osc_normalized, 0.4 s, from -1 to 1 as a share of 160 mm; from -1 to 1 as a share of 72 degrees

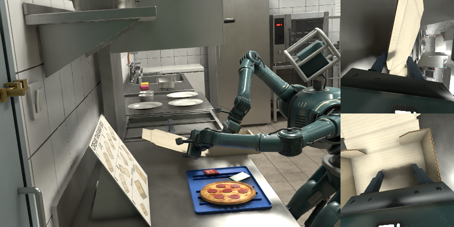R 469 -28 18, 51 0 -86, 0 -100 0, 79. L 639 124 56, 30 -86 -41, -30 -49 82, 55. Base. Camera 768 1796 575, -4 -98 -21, -100 5 -7

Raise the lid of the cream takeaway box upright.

[0.000, 0.000, 0.000, 0.000, 0.000, 0.000, -0.43, -0.140, -0.048, 0.180, 0.002, -0.246, -0.236, 0.40, 0.000, 0.000, 0.000]
